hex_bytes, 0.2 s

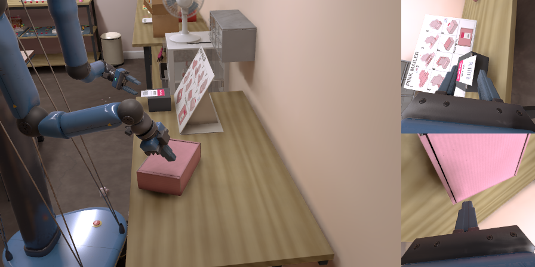R -105 671 1024, 46 86 23, 25 -38 89, 0. L -322 710 1701, 83 30 -46, -37 93 -6, 44. Base. Camera 1569, 0 50 87, 100 1 0

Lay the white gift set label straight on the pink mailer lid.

7F67FB800800800800FFF80080080080080080087F800800800
